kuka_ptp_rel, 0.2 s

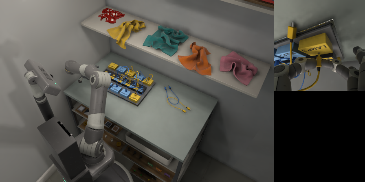R joints -28 40 54 96 -109 96 2, 480 484 61, 70 -13 -71, 22 97 4, 7, tips 0 -17 157, 30 95 176, 0 13 160, -30 94 176. Torso joints 533. Base. Camera -233 -691 1381, 46 48 -74, 73 -69 0

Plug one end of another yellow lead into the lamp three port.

PTP_REL {A1 -0.19, A2 0.08, A3 -0.07, A4 -0.11, A5 -0.03, A6 0.09, A7 -0.01}
GRIP(0.0)
SET_thumb({thumb_x 0.0, thumb_y 9.5, thumb_z -5.7})
SET_index({index_x 0.0, index_y 3.0, index_z -1.0})
SET_middle({middle_x 0.0, middle_y -13.0, middle_z -9.0})
SET_ring({ring_x 0.0, ring_y 3.0, ring_z -1.0})
